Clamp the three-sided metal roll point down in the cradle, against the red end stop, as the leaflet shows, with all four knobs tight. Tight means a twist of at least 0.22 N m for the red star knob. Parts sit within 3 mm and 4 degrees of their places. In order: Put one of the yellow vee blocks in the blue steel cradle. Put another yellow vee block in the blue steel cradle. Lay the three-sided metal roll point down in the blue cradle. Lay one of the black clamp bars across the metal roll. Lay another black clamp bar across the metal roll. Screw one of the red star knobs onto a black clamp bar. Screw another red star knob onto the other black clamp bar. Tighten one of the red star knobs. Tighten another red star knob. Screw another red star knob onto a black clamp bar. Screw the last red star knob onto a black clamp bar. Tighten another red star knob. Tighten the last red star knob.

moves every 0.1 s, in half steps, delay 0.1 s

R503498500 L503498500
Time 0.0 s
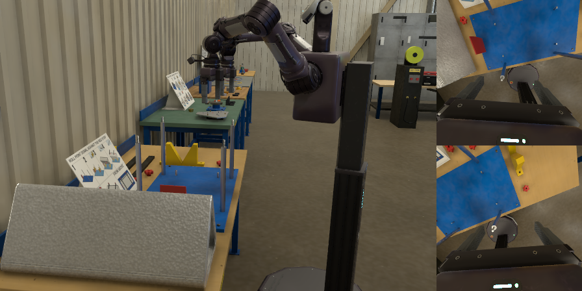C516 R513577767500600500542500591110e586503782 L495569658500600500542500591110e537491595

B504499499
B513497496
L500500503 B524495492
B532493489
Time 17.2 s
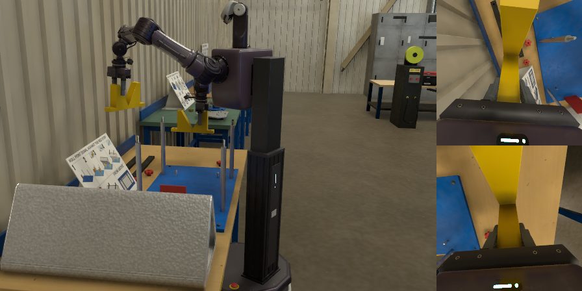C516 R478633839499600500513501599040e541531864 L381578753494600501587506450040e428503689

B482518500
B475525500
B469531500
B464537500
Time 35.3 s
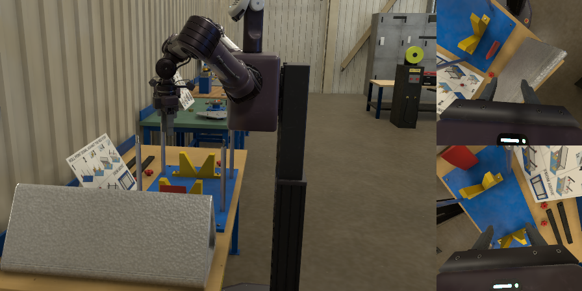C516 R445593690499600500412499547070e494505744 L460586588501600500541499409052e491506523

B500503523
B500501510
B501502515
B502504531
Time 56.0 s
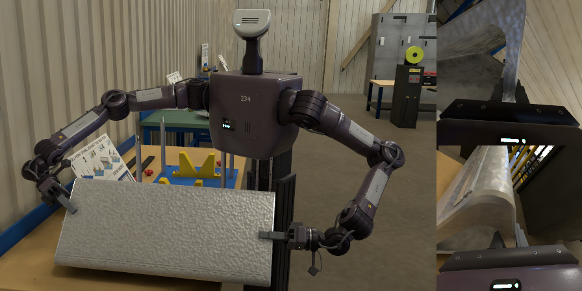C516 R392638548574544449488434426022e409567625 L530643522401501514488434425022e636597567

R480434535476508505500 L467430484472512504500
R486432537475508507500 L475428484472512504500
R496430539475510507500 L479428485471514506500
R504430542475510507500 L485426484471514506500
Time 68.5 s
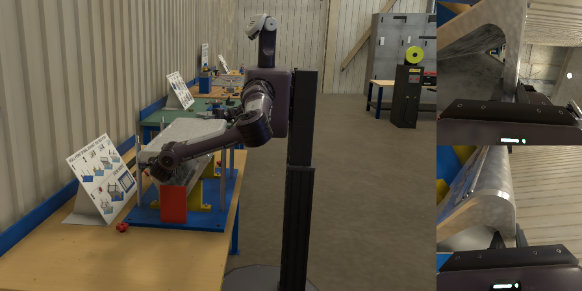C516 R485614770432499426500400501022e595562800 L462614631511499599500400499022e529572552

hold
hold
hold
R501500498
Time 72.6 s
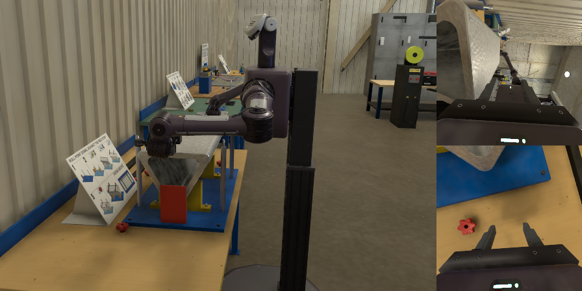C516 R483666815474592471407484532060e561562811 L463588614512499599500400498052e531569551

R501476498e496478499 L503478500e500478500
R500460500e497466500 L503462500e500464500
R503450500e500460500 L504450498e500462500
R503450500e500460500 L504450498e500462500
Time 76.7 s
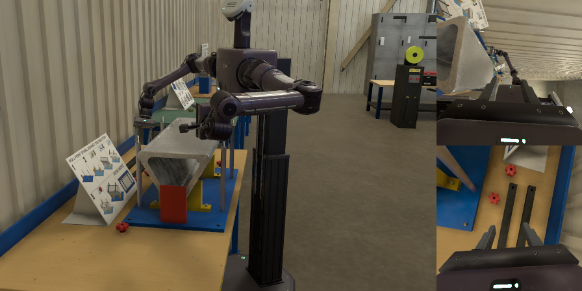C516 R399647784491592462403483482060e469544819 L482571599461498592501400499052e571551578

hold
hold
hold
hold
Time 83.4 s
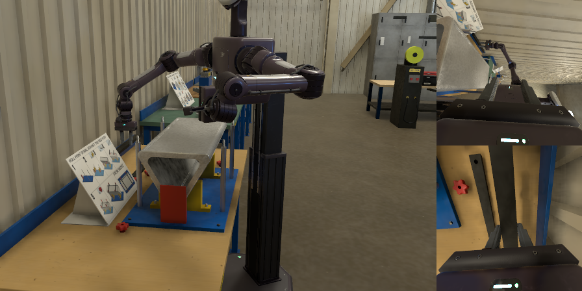C516 R380651791500600500401500512034e441539800 L482556599459499591501400499052e574539581

Le497486498
hold
hold
hold
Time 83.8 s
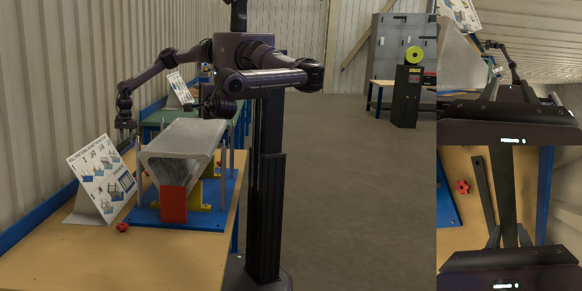C516 R380649791500600500401500512034e441536800 L482554599459499591501400499052e573535581

R501484498500498500500
R501472496500494500500 L504498498
R497454483499486502500
R497440470499476502500
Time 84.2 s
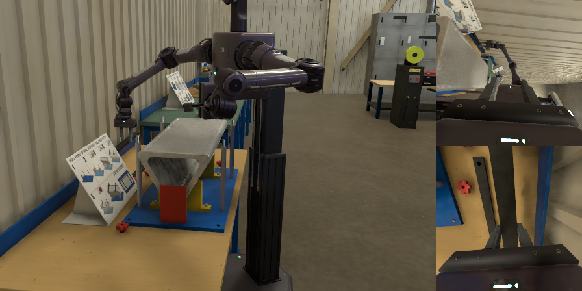C516 R380647790500600500401500510034e441535800 L482554599459499591501400499052e573535581

R495426452500466500500
R499418437500458500500
R508418421500454500500
R518422411500454500500
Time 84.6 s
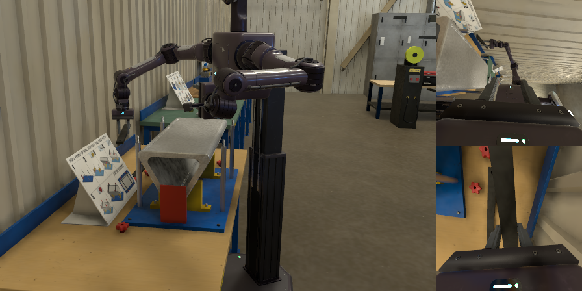C516 R379632780500600500401500485034e442530802 L482554599459499591501400499052e573535581

R528428407498458499500e491474491
R537434406498464499500e488476486
R546442407500468500500e487478483
R552448405498470499500e484472478
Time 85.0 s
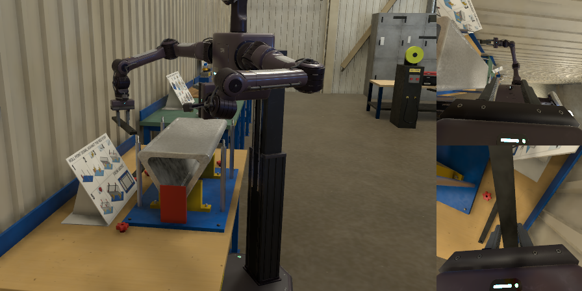C516 R384617760500600500411500454034e441524801 L482554599459499591501400499052e573535581

R557454405498474499500e482464474
R561456406500478500500e478464466 L504498501
R566460407500478500500e477460463
R567466408498478499500e474464454
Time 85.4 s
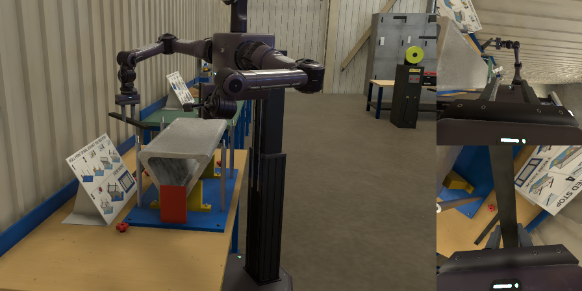C516 R396607739499600501422500437034e438517796 L482554599459499591501400499052e573535581

R569470409498482499500e475460447
R572472409498482499500e473464438
R572476409500482500500e474464431
R573478410498482499500e476462421
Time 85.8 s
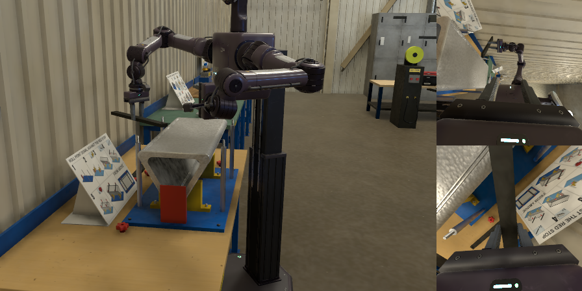C516 R411601719499600500433500426034e432509786 L482554599459498591501400499052e573535581

R573480410498482499500e480468416
R573482410498482499500e482480410
R575486411500482500500e484488404
R575488411498482499500e490490401
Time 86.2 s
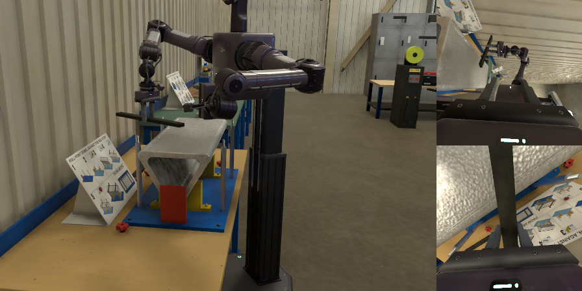C516 R429597695500600500445500417034e427502762 L482554599459498591501400499052e573535581

R575490411498482499500e497494399
R575492411497482500500e504498396
R575494411497480500500e513496393
R574496413500476500500
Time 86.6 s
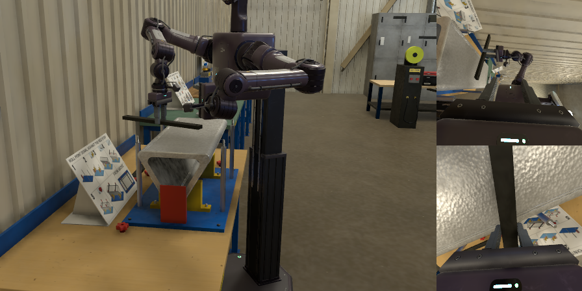C516 R445596675499600500457500410034e427501739 L482554599459498591501400499052e574535581

R571500413500474500500
R567504418498472499500
R556508434498474499500
R541512453497476500500
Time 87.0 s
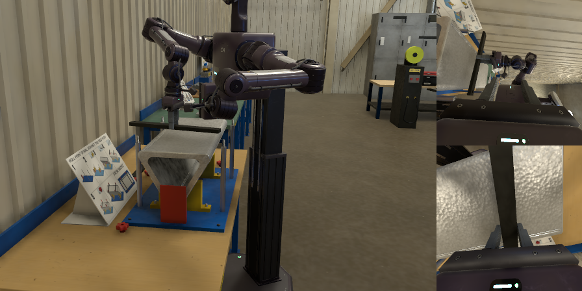C516 R459597658500600500474500404034e432502722 L482554599459498591501400499052e574535581

R523512475497484500500
R510510490500492500500
R503504500500496500500
hold
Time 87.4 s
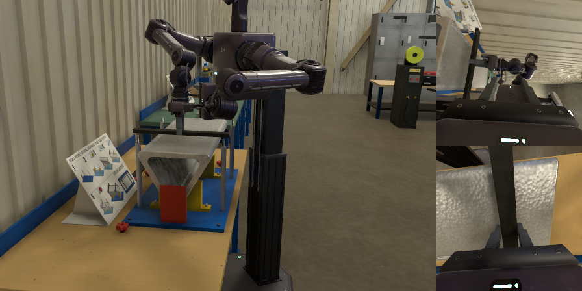C516 R465601650500600500486500401034e436504713 L482554599459498591501400499052e574536581

hold
hold
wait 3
R501496506
hold
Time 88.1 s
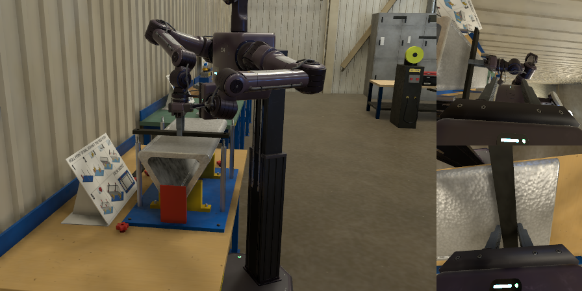C516 R465601650500600500487500401034e436504713 L482554599459498591501400499052e574535581

hold
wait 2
R500498503
R499500504
R499502504
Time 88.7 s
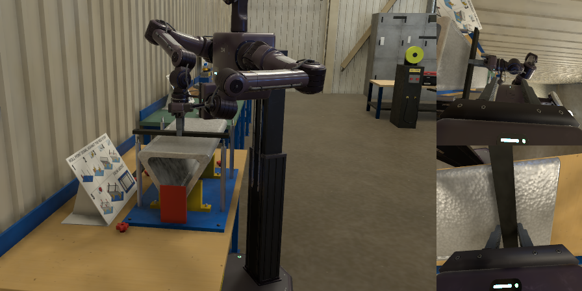C516 R464602650500600500487500401034e436504713 L482554599459498591501400499052e574535581

R499504504
R499504504
R502506504
R502506504
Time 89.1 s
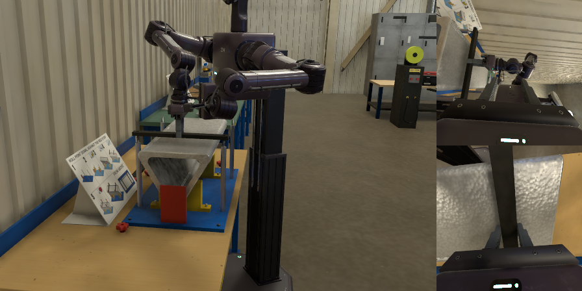C516 R464603650499600500487500401034e436505713 L482554599459498591501400499052e574535581

R502506504
R500506503
R500506503
R500506503
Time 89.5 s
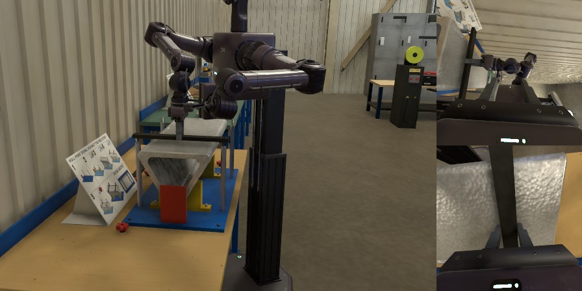C516 R464606650500600500487500401034e436506713 L482554599459498591501400499052e574535581

R502506504
R502506504
R502506504
R502506504e506500492
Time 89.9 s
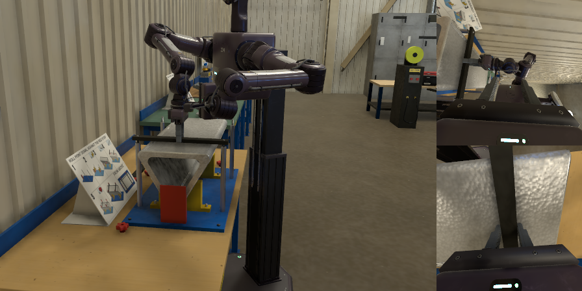C516 R464608651499600500487500401034e436508712 L482554599459498591501400499052e574535581

R502506504
R502504504
R502502504
R502500504
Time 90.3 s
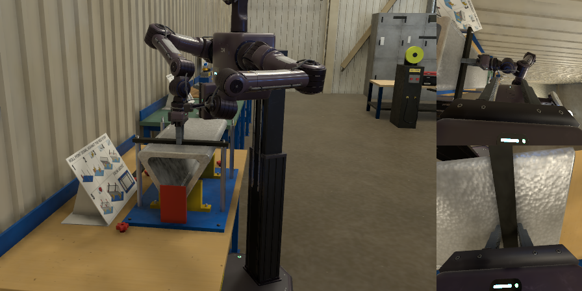C516 R464610650499600500487500401034e436508712 L482554599459498591501400499052e574536581

R502500504
hold
hold
R500496503
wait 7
R502498504500500500526
hold
hold
hold
hold
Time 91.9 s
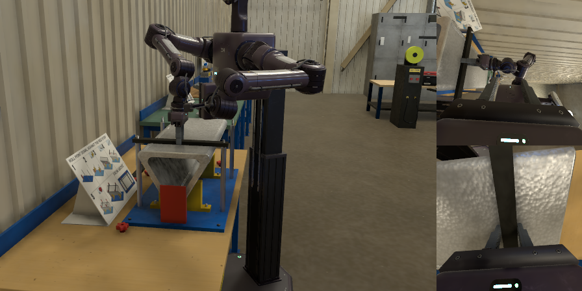C516 R464610651500600500487500401034e436508711 L482554599459498591501400499052e574536581

hold
hold
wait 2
R500494503
R500484503
